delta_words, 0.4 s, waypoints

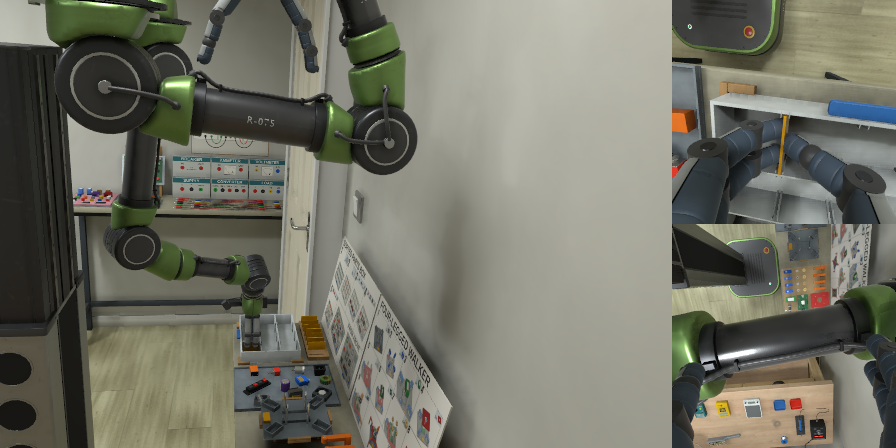R -106 7 772, 0 100 0, 98 0 19, 126, tips 0 -75 146, 12 74 147, -12 74 147. L -182 791 1349, 2 99 -14, -19 14 97, 0, tips 0 6 144, 12 -7 146, -12 -7 146. Base. Camera 1625, 2 30 95, 100 -8 0

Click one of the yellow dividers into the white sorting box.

R left 1 near 1 L down 10 near 1 tipaway 0t500479488i500519490m500519490 B500500500
